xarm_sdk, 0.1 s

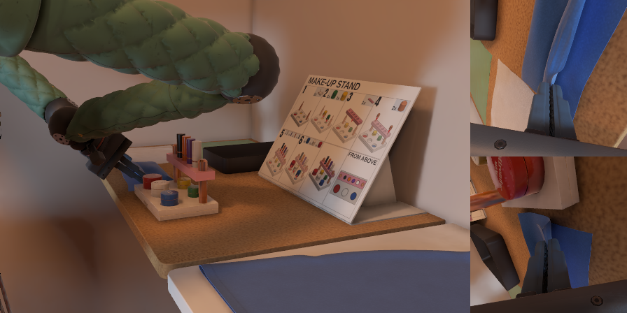R 469 372 29, 76 0 -65, -65 -2 -76, 2. L 474 568 30, 77 2 -64, -64 -2 -77, 2. Base. Camera 203 -849 354, 38 90 -22, 92 -39 0
right.set_servo_cartesian([469.5, 371.7, 29.2, -130.3, -0.9, -89.1])
right.set_gripper_position(15)
left.set_servo_cartesian([473.6, 568.2, 30.0, -130.0, 0.0, -88.2])
left.set_gripper_position(15)
base.move(0.0, 0.0, 0.0)

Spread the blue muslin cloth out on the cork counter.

right.set_servo_cartesian([468.7, 371.2, 29.7, -130.3, -1.0, -89.1])
right.set_gripper_position(154)
left.set_servo_cartesian([473.9, 568.3, 30.2, -130.1, -0.1, -88.2])
left.set_gripper_position(154)
base.move(0.0, 0.1, 0.0)
